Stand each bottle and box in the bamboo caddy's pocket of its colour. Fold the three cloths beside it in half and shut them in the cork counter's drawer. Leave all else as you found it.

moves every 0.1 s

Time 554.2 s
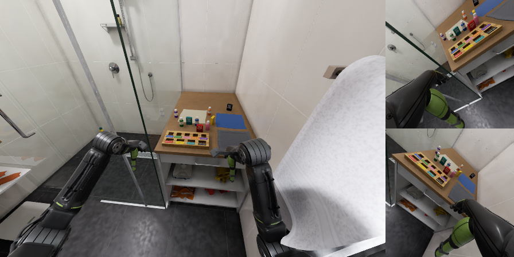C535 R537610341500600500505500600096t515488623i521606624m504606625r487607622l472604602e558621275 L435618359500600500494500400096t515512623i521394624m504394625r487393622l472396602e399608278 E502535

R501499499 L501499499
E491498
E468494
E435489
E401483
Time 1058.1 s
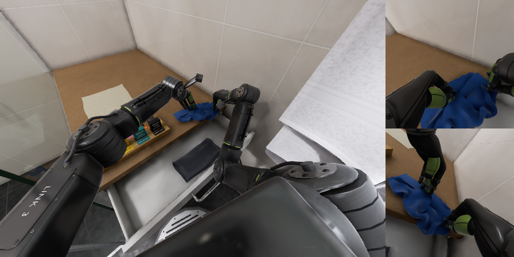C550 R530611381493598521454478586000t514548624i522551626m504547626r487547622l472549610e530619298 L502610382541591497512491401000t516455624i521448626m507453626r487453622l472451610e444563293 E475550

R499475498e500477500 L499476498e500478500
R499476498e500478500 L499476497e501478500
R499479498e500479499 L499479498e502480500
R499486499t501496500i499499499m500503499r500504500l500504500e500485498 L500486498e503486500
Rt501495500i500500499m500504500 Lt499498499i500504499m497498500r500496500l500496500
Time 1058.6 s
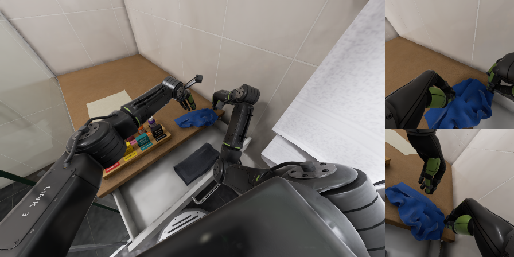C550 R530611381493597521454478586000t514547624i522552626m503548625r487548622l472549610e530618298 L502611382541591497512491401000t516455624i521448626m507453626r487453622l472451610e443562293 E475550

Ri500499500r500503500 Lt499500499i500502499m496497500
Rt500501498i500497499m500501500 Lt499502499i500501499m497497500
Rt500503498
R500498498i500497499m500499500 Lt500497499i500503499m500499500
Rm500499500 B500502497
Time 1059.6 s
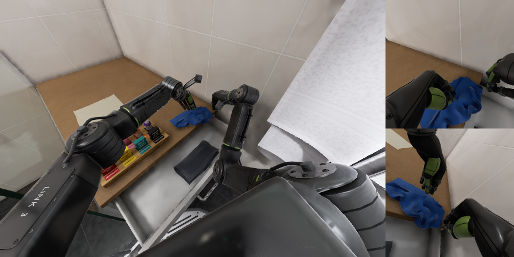C550 R530611381493597521454478586000t514543623i522551626m503550625r487551622l472553610e531618299 L502611382542591497512491401000t514457623i522448626m503449625r487449622l472447610e444562293 E475550

Rt501504499 Lm501501500 B502509486
R505500501500500501500
hold
Lm500502499
hold
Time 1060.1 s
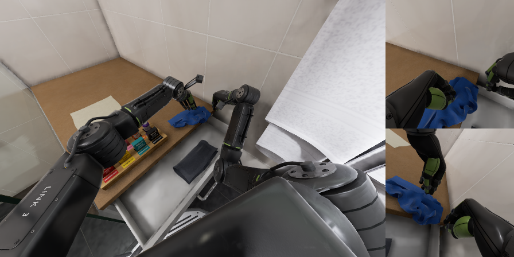C550 R529611381492597521454478586000t514543623i522552626m503550625r487551622l472553610e529618298 L502611382541591497512491401000t514457624i522448626m504450625r487449622l472447610e443562293 E475550

Li499503499
hold
hold
hold
hold
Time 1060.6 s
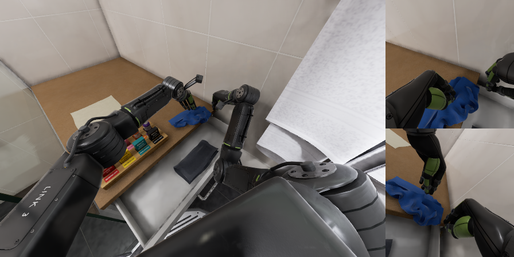C550 R530611381492597521454478586000t514543623i522552626m503550625r487551622l472553610e530618298 L502611382541591497512491401000t514457624i522448626m504450625r487449622l472447610e443562293 E475550

L497501497501502503500i500502499m500501499
L495503496502504507500t500504500i500496500m500495500r500494500l499495500
L494505495503505510500t500515501i500487502m500487501r500489500l499488500
Rt500503499 L494506494504506513500t500521501i501483501m500483502r500480501l500485500
L493507494504507514500i500485500m500489499r500485500l500488500
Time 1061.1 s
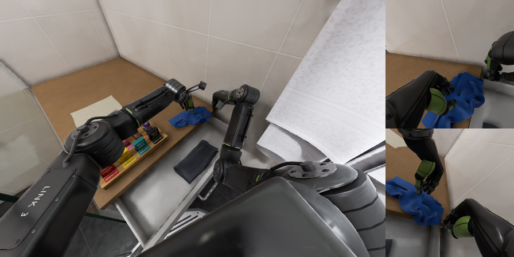C550 R529611381492597521454478586000t514543623i522551626m503550625r487551622l472553610e530618298 L499614381525597499504498400023t514473625i522434627m504435627r487433622l472434610e442562293 E475550

L492507494503507514500m500491499l501491500
L493506494502506511500i499497499
L496504495502504507500t501501500
L498501497t501500500
hold
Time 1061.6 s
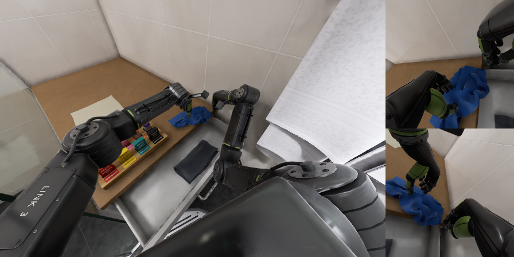C550 R529611381492597521454478586000t514543623i522551626m503550625r487551622l472553610e530618298 L496617379511599501497502400034t515478624i521429626m504429625r487429622l472427610e441561293 E475550

L499498499500500500500
hold
hold
L500503498
L500507497
L501512497
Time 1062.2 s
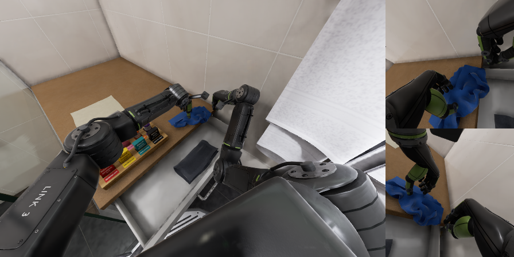C550 R529611381492597521454478586000t514543623i522551626m503550625r487551622l472553610e530618298 L496618379511599501496501400034t515478624i521429626m504429625r487429622l472427610e442562293 E475550

L500514498
L500512498
L500508497
hold
hold
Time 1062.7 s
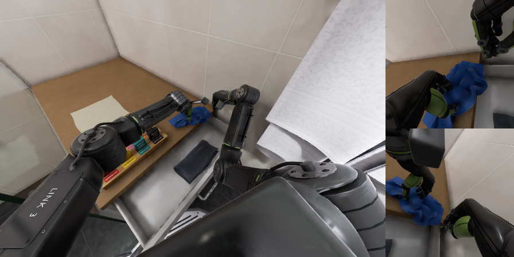C550 R529611381492597521454478586000t514543623i522551626m503550625r487551622l472553610e530618298 L496625378511599501496501400034t515478624i521429626m504429625r487429622l472427610e443566293 E475550

hold
L500499499
L500500499
L500500498
L499500498
L499501498
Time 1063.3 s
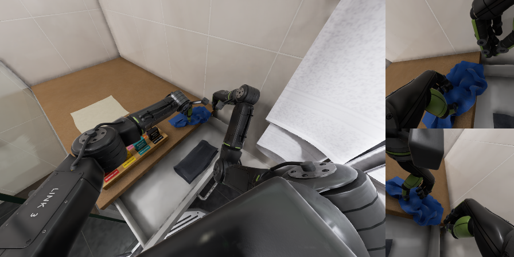C550 R529611381492597521454478586000t514543623i522551626m503550625r487551622l472553610e530618298 L496625379511599501496502400034t515478624i521429626m504429625r487429622l472427610e443566293 E475550

hold
L500500499
L500500499
L500500498
hold
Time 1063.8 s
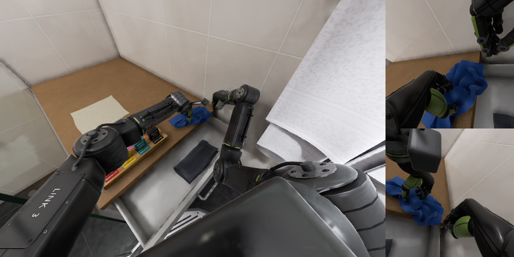C550 R529611381492597521454478586000t514543623i522551626m503550625r487551622l472553610e530618298 L496626379511599501497501400034t515478624i521429626m504429625r487429622l472427610e444566293 E475550

hold
Lt500495500i500507500m500505500r500505500l500504499
hold
Lt500495500i500507499m500505500r500505500l500505500
Lt500495500i500507499m500505500r500505500l500505500
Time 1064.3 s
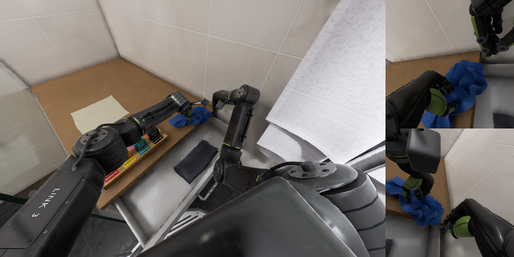C550 R529611381492597521454478586000t514543623i522551626m503550625r487551622l472553610e530618298 L496626379511599501496501400022t515472624i521436625m504434625r487434622l472432609e443566293 E475550

L500499498t500496500i500506500m500505500r500505500l500505500
L500500498t500496500m500505500r500505500l500505500
Lt500496500i500505500m500505500r500505500l500505500
L500500499t500495500i500506500m500505500r500505500l500505500
L500501499t500495500i500506500m500505500r500506500l500505500
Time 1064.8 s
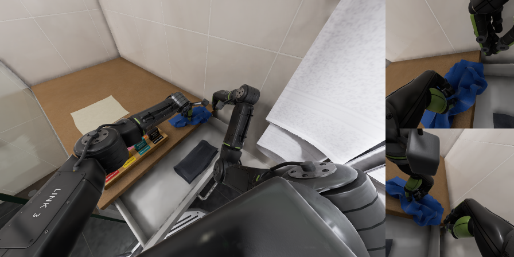C550 R529611381492597521454478586000t514543623i522551626m503550625r487551622l472553610e530618298 L497627379511599501497501400007t515466625i521445626m504442626r487442622l472440609e444567293 E475550

Rt501504499 Lt500495500i500506500m500505500r500506500l500505500
L499500498t500495500i500507499m500506500r500506500l500505500
Lt500494499i500507498m500506499r500506500l501505500
L500500499t500493499m500506499r500506500l501505500
Rt500503499 L500500499t500495499i499502499m500502499l500505500
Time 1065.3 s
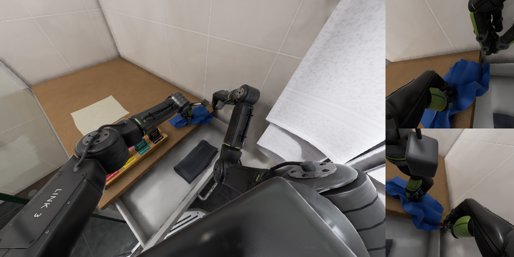C550 R529611381492597521454478586000t514543624i522552626m503550625r487551622l472553610e530618298 L497627379511599501496502400000t515464626i522450626m503449626r487452622l473448609e444567293 E475550

L500500498t501483494i498509497m501504498
Lt503470487i498516493m501508496l500502500
Lt505463481i498521490m501510494
Li499521490m501510495
Lt506464482
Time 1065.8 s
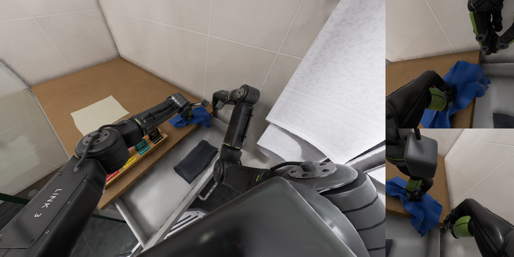C550 R529611381492597521454478586000t514543624i522552626m503550625r487551622l472553610e530618298 L496627379511599501496501400000t515462625i520449626m504449625r487453622l472451609e444567292 E475550

L500500498
hold
hold
hold
hold
